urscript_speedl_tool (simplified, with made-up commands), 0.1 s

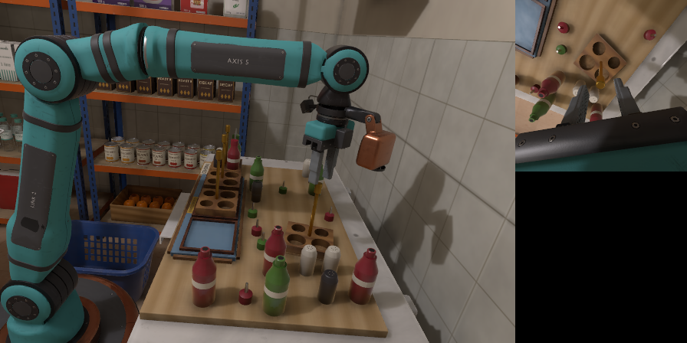R 165 274 647, -1 100 0, 73 0 68, 40. Camera 472, 4 39 92, 100 -9 0

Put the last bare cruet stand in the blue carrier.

speedl(in_tool([0.001, 0.003, 0.077, 0.00, 0.00, 0.00]), a=5)
rq_move(162)
